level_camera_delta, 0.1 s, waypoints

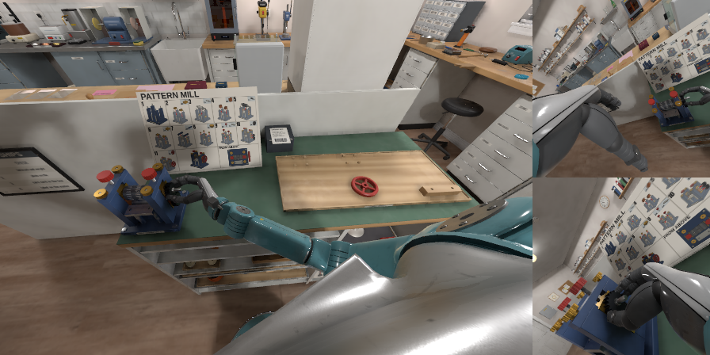R -271 410 320, -100 -2 -6, -6 6 100, 33, tips 13 22 124, 23 71 125, 5 69 125. L -375 60 111, 0 100 0, 50 0 -87, 96, tips 15 12 123, 21 -106 124, 4 -106 125. Base. Head -30 48. Camera 1383, 0 74 67, 100 0 0

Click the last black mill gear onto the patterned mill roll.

R502500500500499500503t500499500i500501500m500501500 L500499500 B500500500 E501500
